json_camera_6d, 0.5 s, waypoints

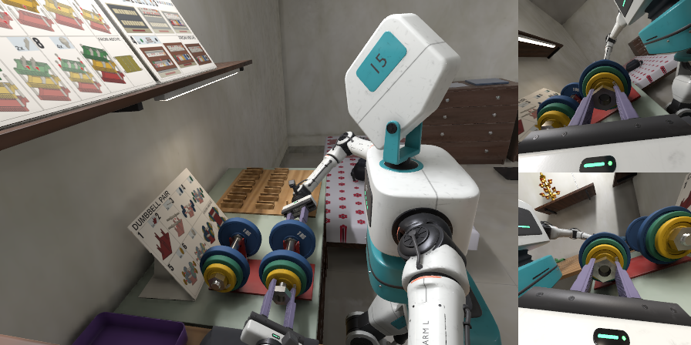R 121 195 1026, -23 41 -88, -81 43 41, 44. L 60 306 781, 22 -41 89, 90 43 -3, 44. Base. Camera 695, -10 -91 -40
{"right": {"position": [0.121, 0.195, 1.026], "rotation": [-0.547, -0.805, -0.230, -0.806, 0.432, 0.406], "gripper": 0.044}, "left": {"position": [0.060, 0.306, 0.781], "rotation": [0.371, -0.806, -0.461, 0.902, 0.431, -0.026], "gripper": 0.044}, "base": [0.000, 0.000, 0.000]}

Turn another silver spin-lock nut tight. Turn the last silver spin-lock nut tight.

{"right": {"position": [0.121, 0.194, 1.027], "rotation": [-0.108, -0.915, -0.389, -0.968, 0.008, 0.251], "gripper": 0.056}, "left": {"position": [0.059, 0.308, 0.779], "rotation": [-0.086, -0.914, -0.396, 0.972, 0.011, -0.236], "gripper": 0.057}, "base": [0.000, 0.000, 0.000]}
